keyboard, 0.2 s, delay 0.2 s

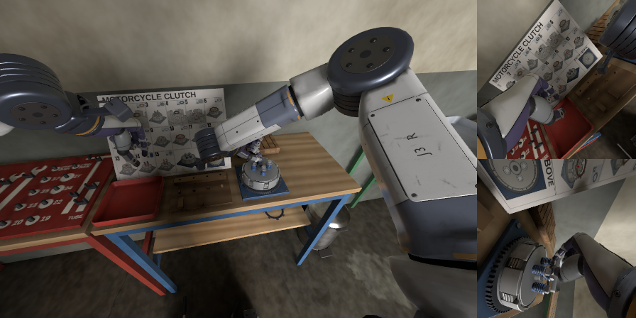R 72 373 448, 76 65 4, 1 -8 100, 1, tips 14 35 123, 16 57 125, 6 44 72, -10 40 64, -21 39 58. L -252 273 325, 0 100 0, -9 0 -100, 11, tips 15 -28 124, 15 -66 126, 7 -43 74, -10 -40 66, -22 -39 59. Base. Camera 1306, 0 65 76, 100 0 0

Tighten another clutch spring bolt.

R> e8 x1 thumb 1 1 0 index 0 -3 -1 middle 0 0 -1 little 0 0 -1
